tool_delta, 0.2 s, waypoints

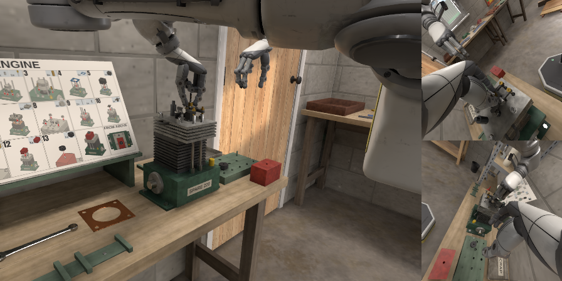R 145 80 929, -1 100 0, -85 -1 -52, 61, tips 12 12 134, 25 90 136, 7 90 136, -11 44 72. L -50 126 783, 0 100 0, -90 0 -43, 4, tips 16 -35 135, 17 -65 135, 7 -47 80, -11 -43 71. Base. Camera 422, 2 29 96, 100 -6 0

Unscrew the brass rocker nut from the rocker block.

R500500500500500500501t500500500i500500500r500500500 L500499500500500500497t501497499i500501499m500500500r500500500 B500500500
